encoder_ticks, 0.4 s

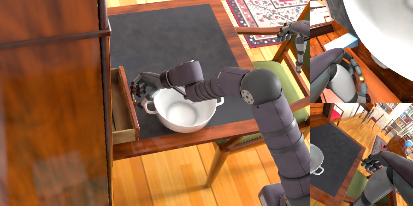R joints -51 17 -8 88 139 -63 -128, 480 94 402, 0 0 -100, 100 0 0, 114, tips 15 -24 137, 21 109 141, 4 109 141, -13 110 136, -28 111 118. L joints 3 34 -24 109 -107 40 47, 575 575 132, -32 82 -48, -92 -15 37, 11, tips 16 -22 122, 16 -61 123, 7 -35 73, -9 -33 64, -22 -33 57. Torso joints 475. Camera -245 785 1336, 54 -20 -82, -24 -97 7
1473,2247,1963,3051,3634,1326,592,114,15,-24,137,21,109,141,4,109,141,-13,110,136,-28,111,118,2088,2430,1775,3284,833,2506,2586,11,16,-22,122,16,-61,123,7,-35,73,-9,-33,64,-22,-33,57,475

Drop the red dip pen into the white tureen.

1473,2247,1963,3052,3634,1326,592,114,15,-24,137,21,109,141,4,109,141,-13,110,136,-28,111,118,2077,2410,1787,3293,863,2511,2606,9,16,-23,122,16,-61,123,7,-35,79,-9,-32,70,-22,-32,62,475
